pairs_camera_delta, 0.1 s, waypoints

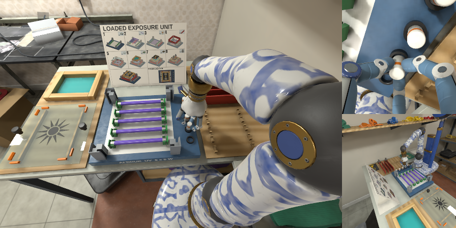R 76 41 604, -6 67 74, 100 2 7, 13, tips 0 -15 144, 10 6 143, -13 8 144. Base. Head -5 53. Camera 580, 0 -60 -80

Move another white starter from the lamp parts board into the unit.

position x=+0 y=+3 z=+3 rotation rx=-0.1 ry=+0.2 rz=-0.3 grip=+31 thumb thumb_x=+0 thumb_y=+38 thumb_z=-32 index index_x=-39 index_y=-22 index_z=-43 middle middle_x=+41 middle_y=-28 middle_z=-50 | base forward=+0 left=-1 turn_left=+0.0 | head pan=-0.1 tilt=+0.0
